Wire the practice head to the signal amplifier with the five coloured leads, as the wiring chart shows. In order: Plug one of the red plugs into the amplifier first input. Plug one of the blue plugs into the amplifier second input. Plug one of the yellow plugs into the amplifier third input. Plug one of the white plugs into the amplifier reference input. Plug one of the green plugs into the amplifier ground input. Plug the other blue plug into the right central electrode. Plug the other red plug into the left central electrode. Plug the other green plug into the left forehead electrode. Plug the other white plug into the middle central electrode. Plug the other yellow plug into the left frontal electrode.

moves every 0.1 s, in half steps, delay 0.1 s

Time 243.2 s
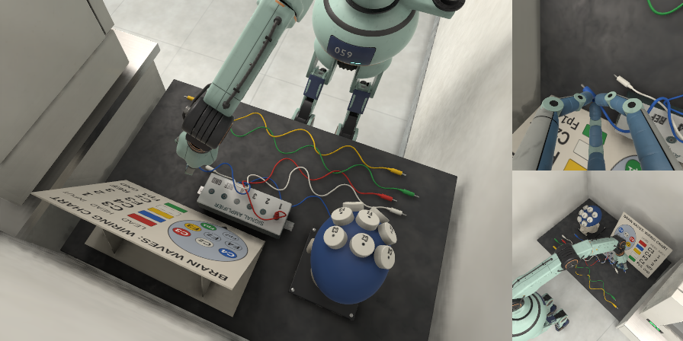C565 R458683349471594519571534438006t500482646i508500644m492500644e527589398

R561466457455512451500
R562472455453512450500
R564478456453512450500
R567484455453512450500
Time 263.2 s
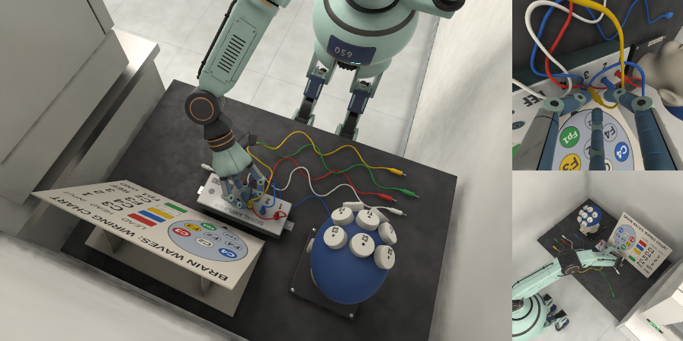C565 R492686323532575443536434434023t500481647i519508647m484509646e521585405

Ri499501500
hold
Ri492498500m507496500
Ri485493494m515492494
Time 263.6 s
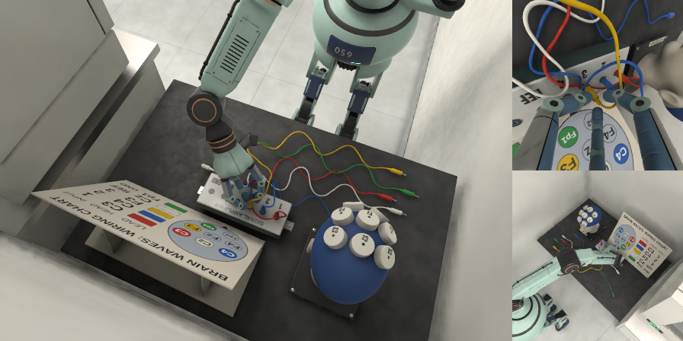C565 R492686323532576444536435433020t500482647i517508647m485509647e522584404

Ri484492493m515491493
Rm512493493
Ri483493490m517492488
Ri483493489m518492487
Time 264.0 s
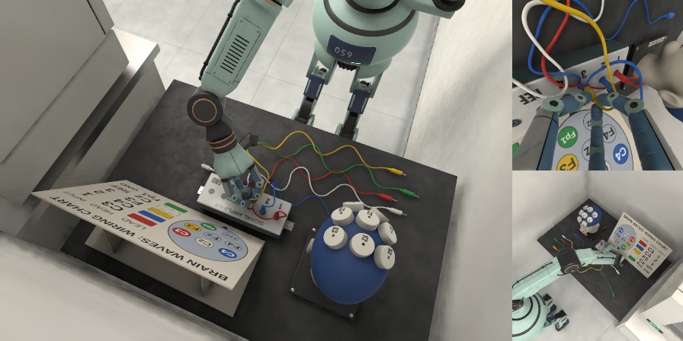C565 R493686323532576444536435433008t500482647i509503645m492503645e522584404

R499502502t500501500i483494490
hold
Rm518494488
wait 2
R499506504
R499510504
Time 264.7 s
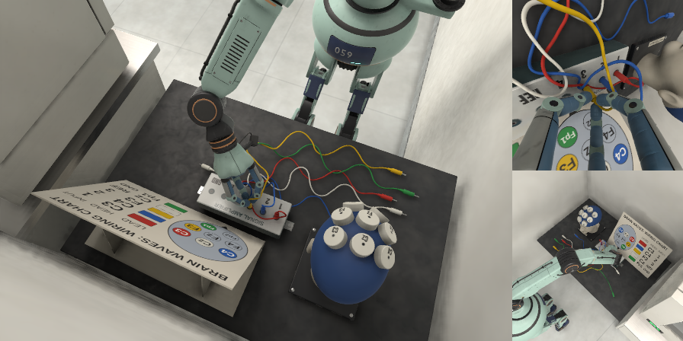C565 R493686323532576444536435433007t500482647i508502644m492502644e522584404

R498514506
R498518506
R499520504
R499524504
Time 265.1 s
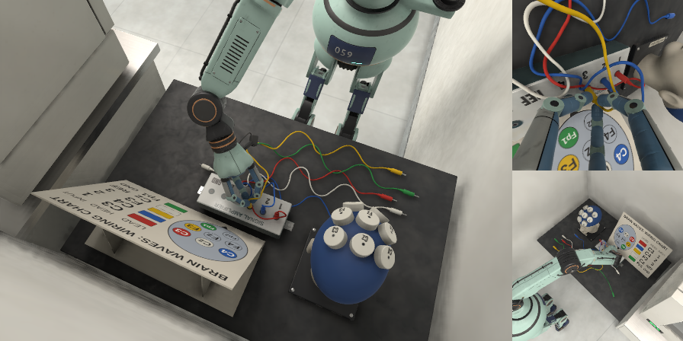C565 R492686323532576443536435433007t500483647i508504644m492504644e522585404

R498526506
R498526506
R498522506
hold
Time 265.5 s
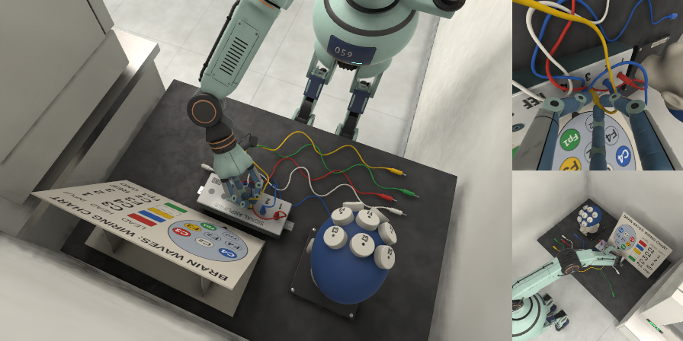C565 R492688323532576443536435433009t500483647i509507645m493506644e521586404

hold
R503518499
R503516497
R503518497
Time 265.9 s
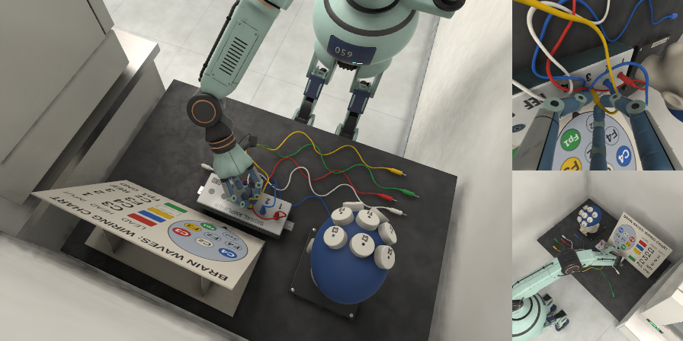C565 R492688323532576443536435433010t500483647i509508645m493507644e521586404

R503520499
hold
hold
R503518499
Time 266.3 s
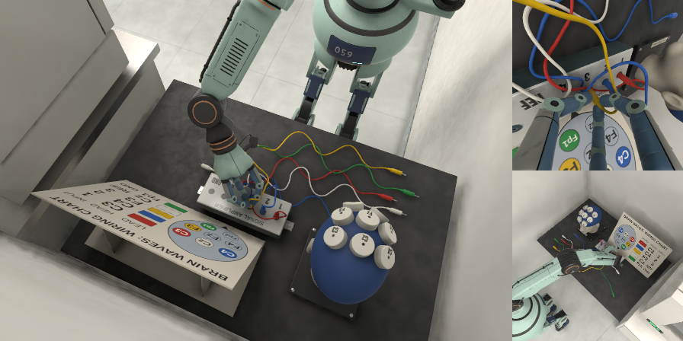C565 R492688323532576443536435433009t500483647i509507645m493506643e521586404

hold
R503520499
R503522499
hold
hold
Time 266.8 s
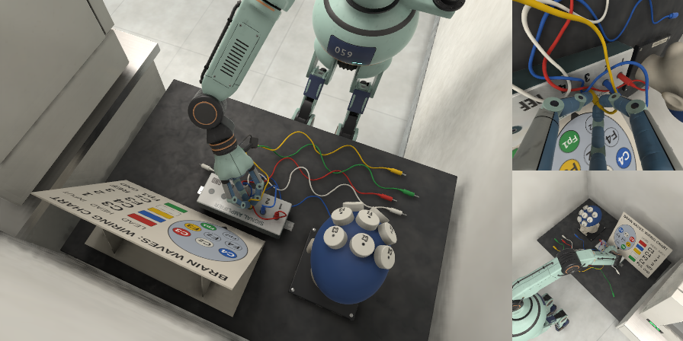C565 R492688323532576443536435433008t500483647i508506645m493505643e521587404

hold
R502510501t500499500i509503502m489505504
R500500500i510504503m487505505
R495484509t500499500i512504503m486506505
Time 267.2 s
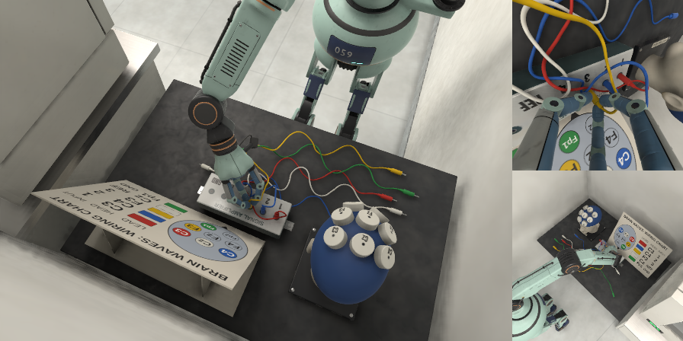C565 R493688323532576443536435433009t500482647i509506645m492505643e522586404

R487462518502498501500t500498500i509503502m493503502
R476450536510496508500t500499500m500500499
R465450547521492517500i500501500m503499499
R455466556535488526500i496499499m503499499
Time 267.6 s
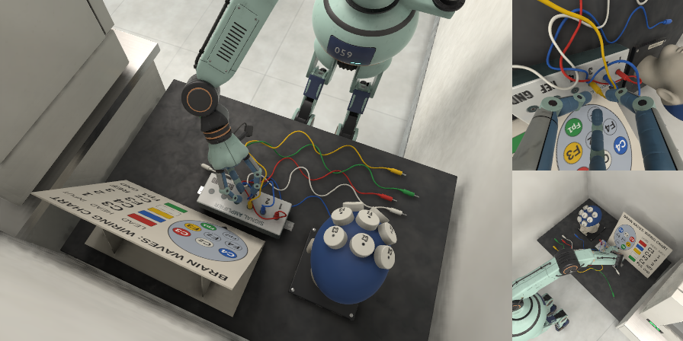C565 R489680328530580448540440430026t500481646i521511648m481510647e522581407

R447484561547484535500
R444498562551482539500
R445504560553482542500
R447514559551482541500
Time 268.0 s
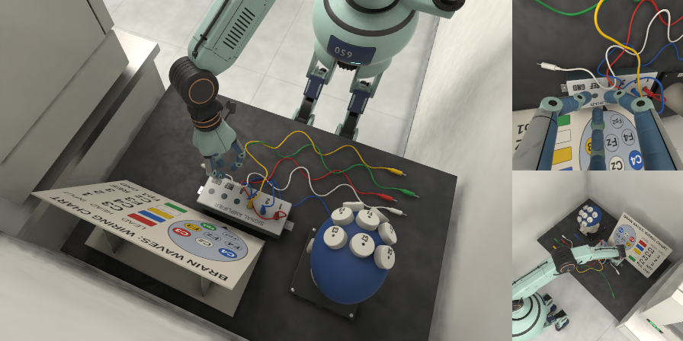C565 R479678341515596476557472423023t500481647i517510647m484510647e525576408

R448522557548482538500
R456536547540486530500
R464548538531490525500
R481550521518494515500
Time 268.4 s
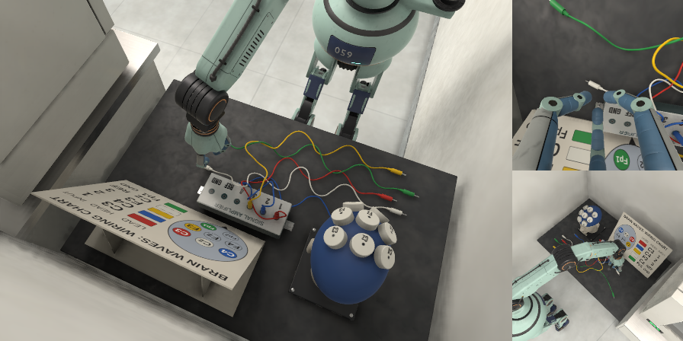C565 R467682354491599509568513428022t500481647i517510647m484510647e526580404

R495544509508498507500
R499526502
hold
R500502500
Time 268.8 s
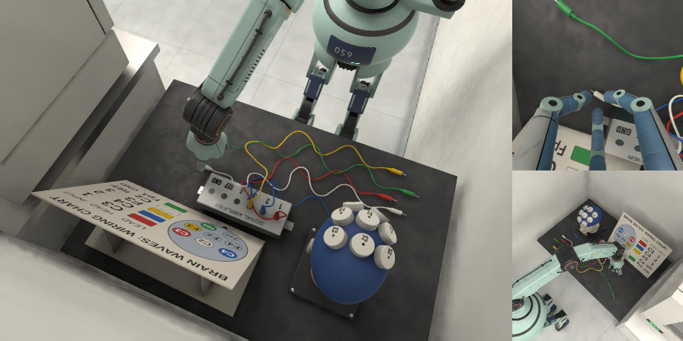C565 R465691357484597517569523431022t500481647i517510647m484510647e525586401

hold
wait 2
Rt500485500
hold
hold
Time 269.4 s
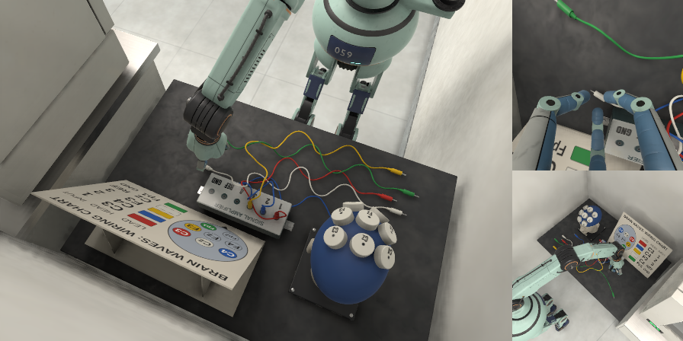C565 R465691357484597517569523431027t500474647i517510647m484510647e525586401

hold
hold
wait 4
R494514500500502500500
R485528499500504500500
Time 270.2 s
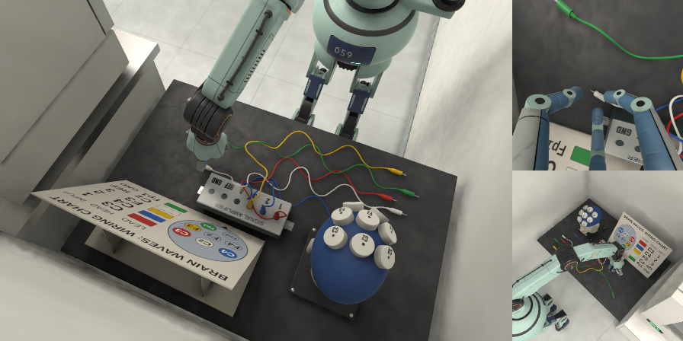C565 R465691357484597517569523431032t500466647i517510647m484510647e525586401

R484538498500506500500
R485540499498508499500
R492536499498506499500
R494530500
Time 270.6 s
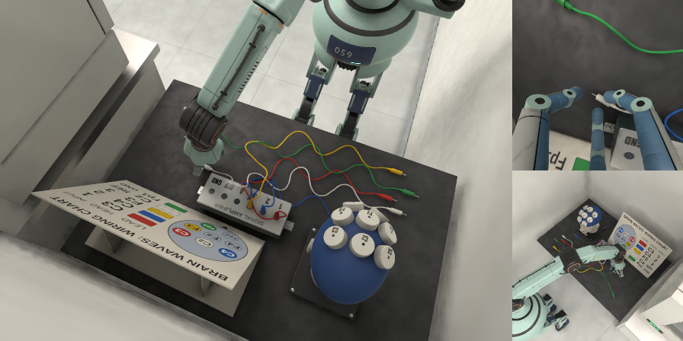C565 R462698357485597517566523428032t500466647i517510647m484510647e523593400

R498524499
R498518499
R500510500
hold
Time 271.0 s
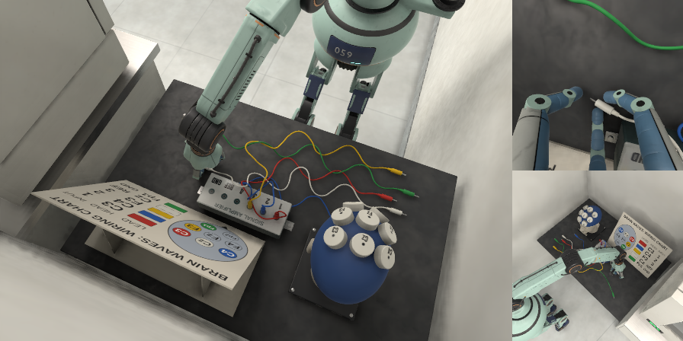C565 R461703356485597517565522427032t500466647i516509646m484509646e521598399

hold
Ri491495500m509495500
Ri486493495m514492495
Rm512493495
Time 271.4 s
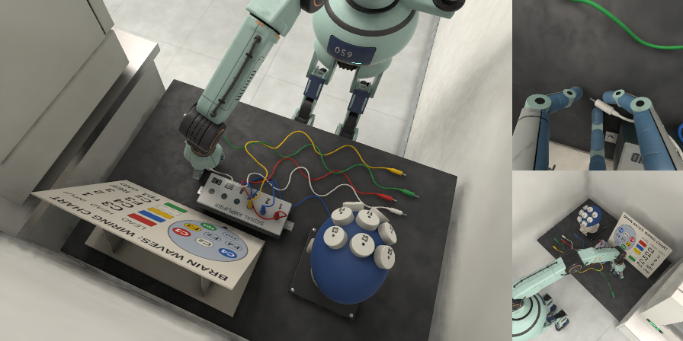C565 R461703356485598517565522427029t500466647i515508646m485508646e521598399

Ri492498496m508498496
Ri493501498m508502498
R500502500
Rm507502498
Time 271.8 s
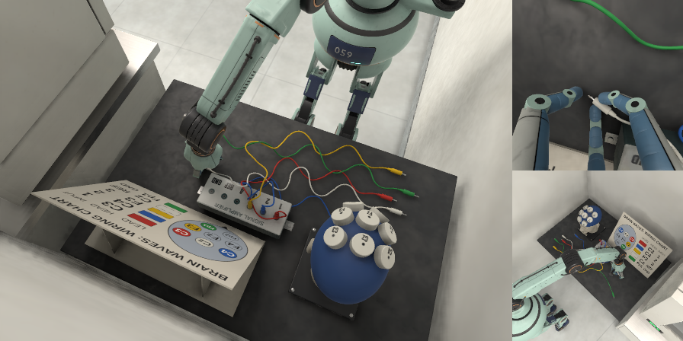C565 R461704357485597517565522427023t500466647i511504646m488503646e521598399

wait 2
Ri483494491m518495491
Ri482494491m519494490
hold
Rm518497491
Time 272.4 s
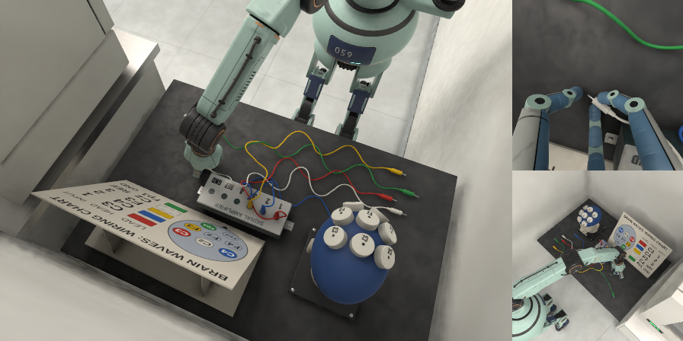C565 R461704356485597517565522428022t500466647i511502645m489501645e521598399

Ri483498492m517499491
hold
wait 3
R497484507
R496464516
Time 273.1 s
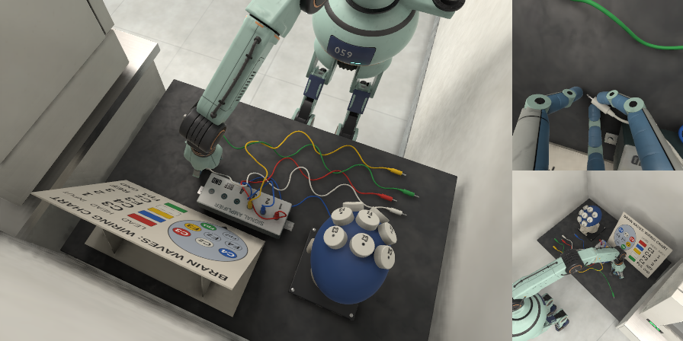C565 R461704356485597517565522428022t500466646i511501645m489500645e521598399

R505448527500498500500
R518442541500496500500
R535436554500492500500
R547438561502488501500
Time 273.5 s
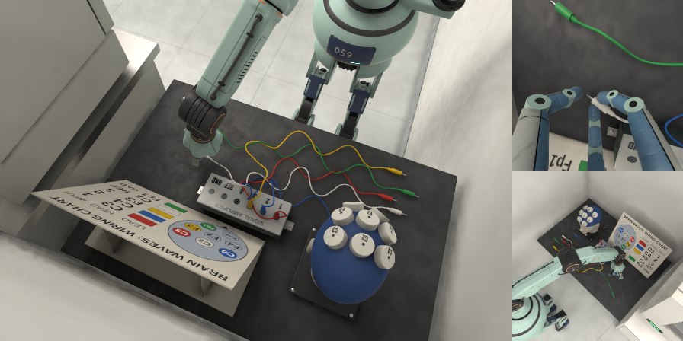C565 R462694362485597516566522428022t500466646i511501645m489500645e523585403

R560472555503488499500
R563516541501488498500
R535556522501488498500
R500576511501490498500
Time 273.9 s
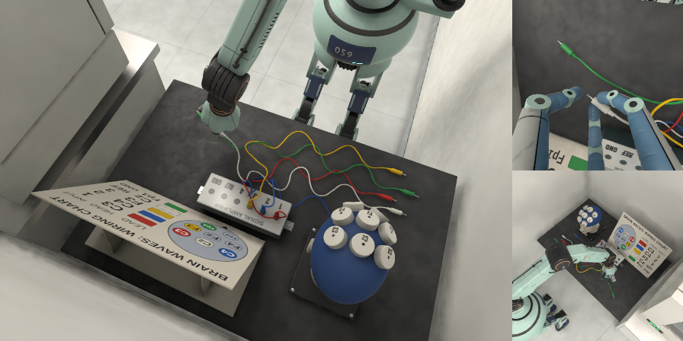C565 R474689374483597515572523435022t500466647i511501645m489500645e530568409

R469562518
R456532532500498500500
R457512535
R466504528
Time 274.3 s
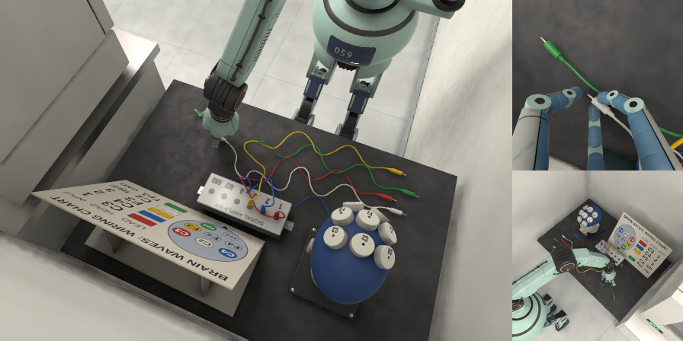C565 R470701378483598514576522438022t500466647i511502645m489500645e524576408

R482502514
hold
hold
hold
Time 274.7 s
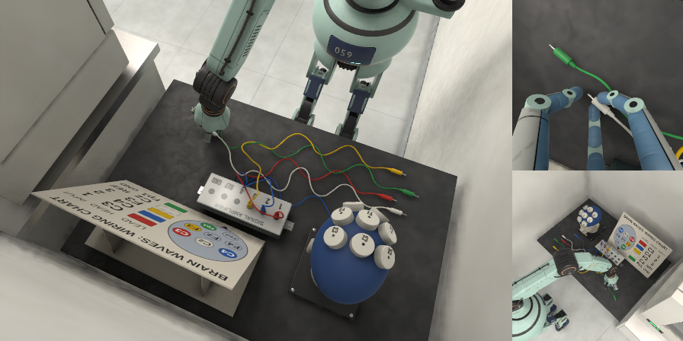C565 R465701382483598514576522438022t500466647i511502646m489500645e522577410

R500500500
R500506500
R500510500
R500512500
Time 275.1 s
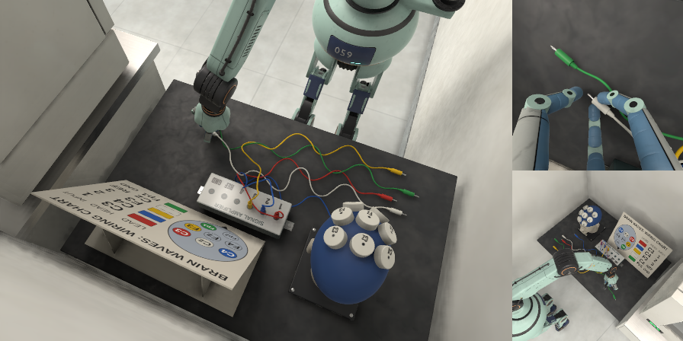C565 R465701382483598514576522438022t500466647i511502646m489500645e522577410

R500512500
R500512500
R500510500
R500500500
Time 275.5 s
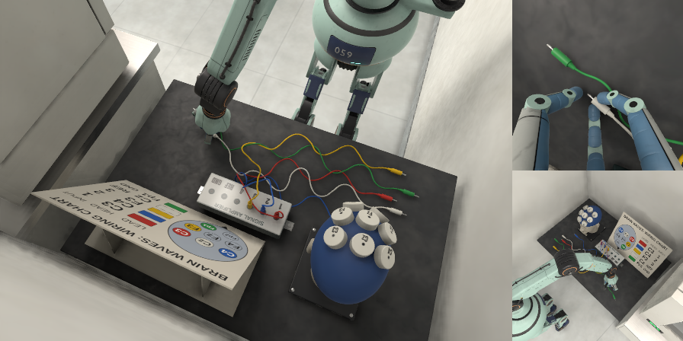C565 R466704382483597514576522438022t500466647i511502645m489500645e521578409

hold
hold
hold
hold
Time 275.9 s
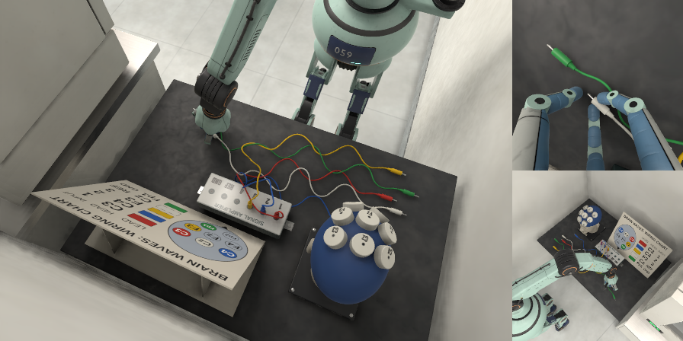C565 R466704382483597514576522438022t500466647i510502645m488500645e521578409

hold
Rt500508500i500504501m500507502
R500500500t500512500
Rt500512500m501506501
Rt500501500i497501500m505503500
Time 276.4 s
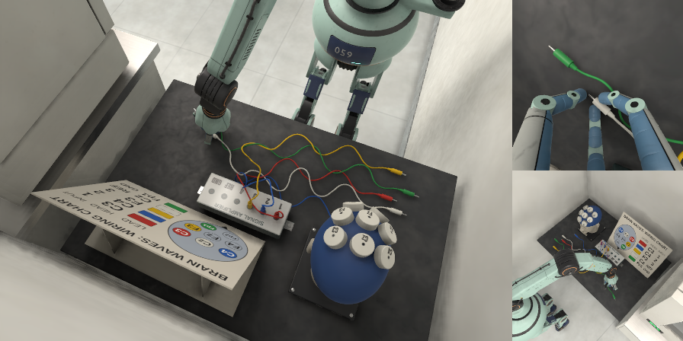C565 R465704382483597514575522438019t500473647i511504646m487502646e521578409

R500502500t500499500i500502500m502503500
Rt500505500i505505500m497506500
R502498501i505506500m497507500
R504482500i505505501m497508500
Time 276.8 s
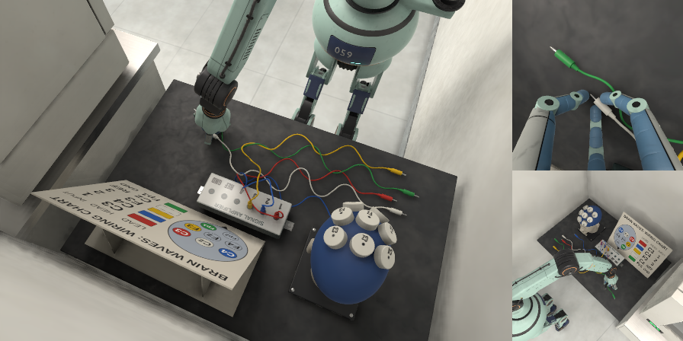C565 R465703382483597514575522438018t500479647i513507646m486505646e521578409

R509464499500498500500t500502500i503502501m498504500
R515450501i500499500m499500500
R516448502502498501500m500498500
R516456502m501498500
